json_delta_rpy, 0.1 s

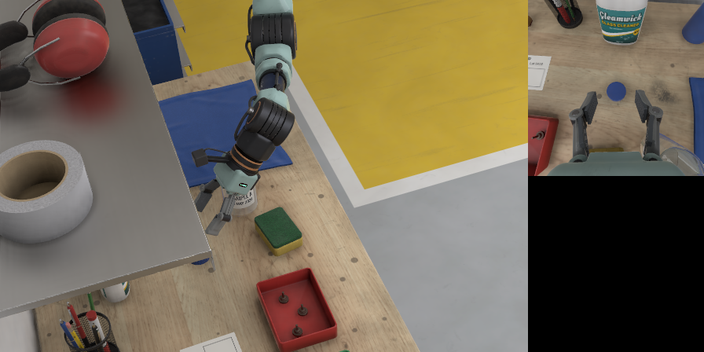R 350 585 98, 66 9 -75, 13 -99 0, 62. Base. Camera 504 1769 1321, -17 -70 -69, -95 31 -9

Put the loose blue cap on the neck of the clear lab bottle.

{"arm": {"position": {"x": 0.1, "y": -0.1, "z": -3.5}}}
